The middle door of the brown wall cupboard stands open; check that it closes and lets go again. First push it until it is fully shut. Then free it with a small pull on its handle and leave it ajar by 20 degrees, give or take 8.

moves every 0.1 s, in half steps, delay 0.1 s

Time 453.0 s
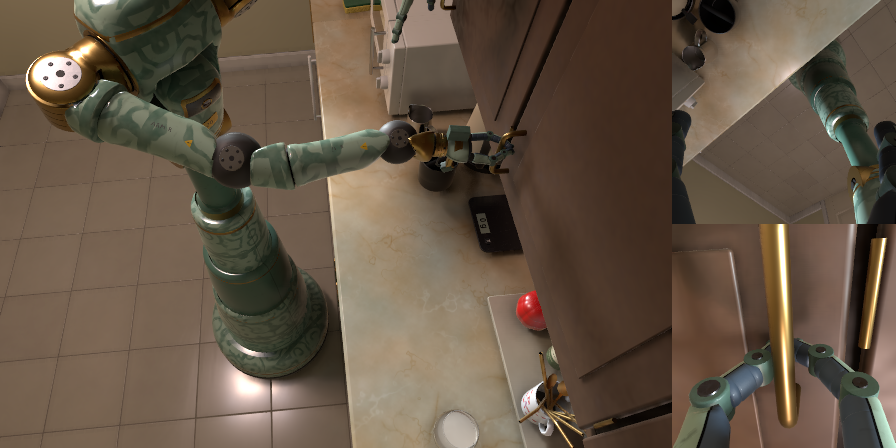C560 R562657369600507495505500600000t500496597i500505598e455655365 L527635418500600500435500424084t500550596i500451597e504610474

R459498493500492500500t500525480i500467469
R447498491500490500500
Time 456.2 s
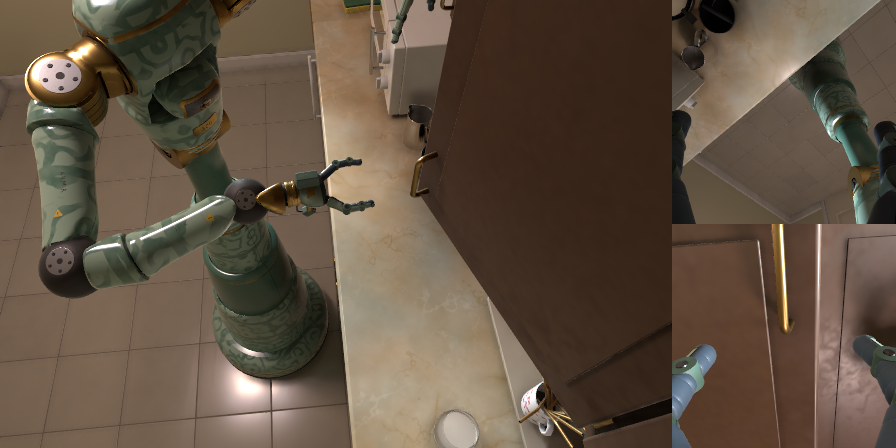C560 R505655353597507522478500598065t500462596i500538597e404655321 L527635417500600500435500424084t500550596i500451597e504610474

hold
hold
hold
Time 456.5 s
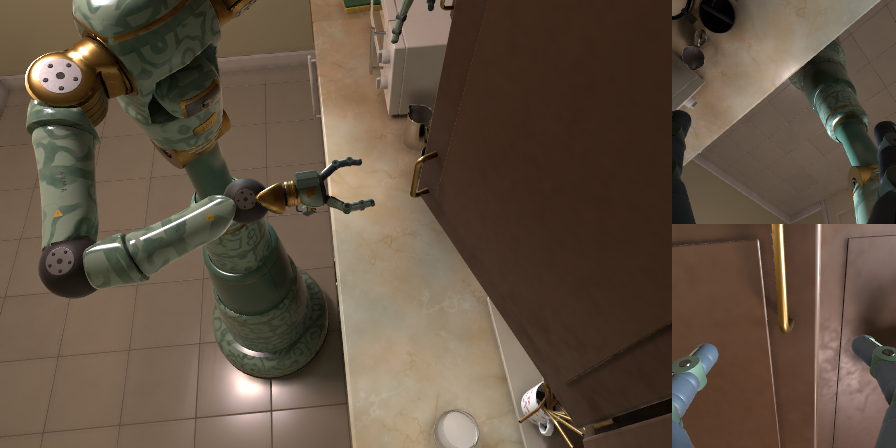C560 R505655353597507522478500598064t500462596i500537597e404655321 L527635417500600500435500424084t500550596i500451597e504610474

hold
hold
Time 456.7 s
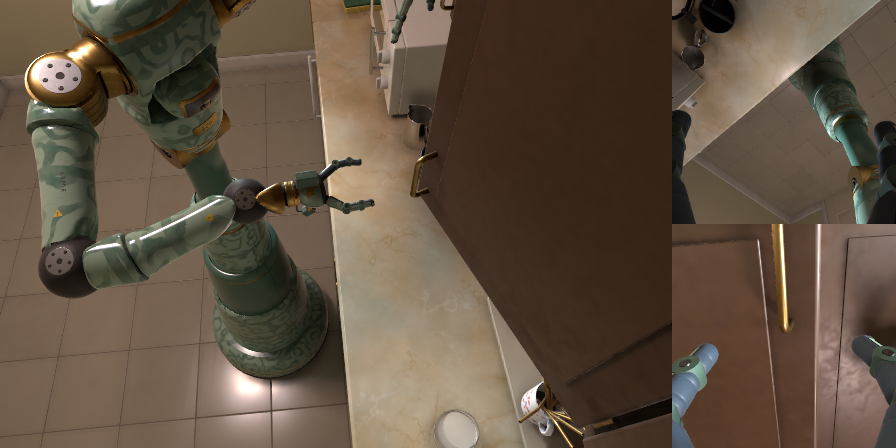C560 R505655353597507522478500598064t500462596i500537597e404655321 L527635417500600500435500424084t500550596i500451597e504610474

hold
hold
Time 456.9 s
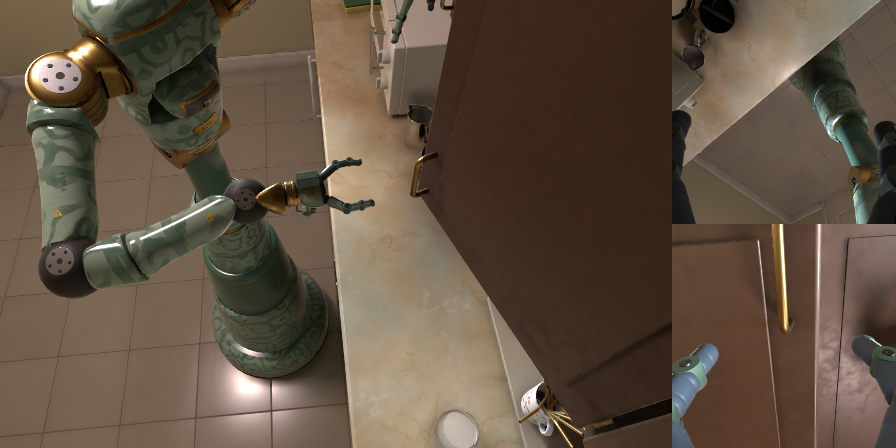C560 R505655353597507522478500598064t500462596i500537597e404655321 L527635417500600500435500424084t500550596i500451597e504610474

hold
hold
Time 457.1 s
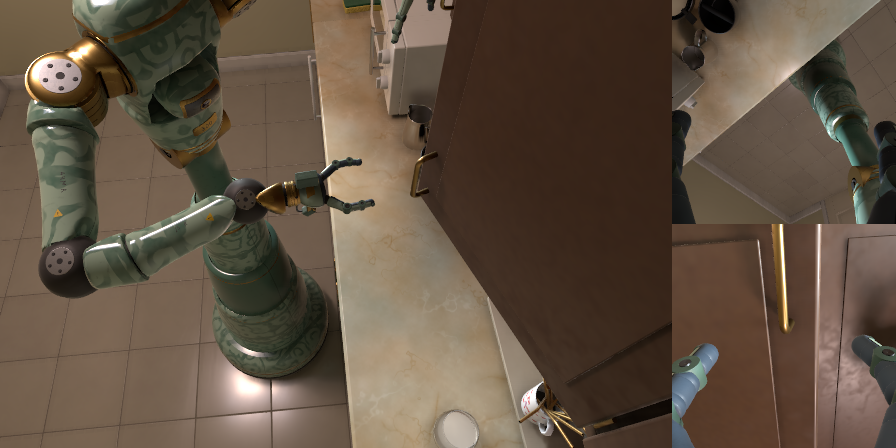C560 R505655353597507522478500598064t500462596i500537597e404655321 L527635417500600500435500424084t500550596i500451597e504610474

done
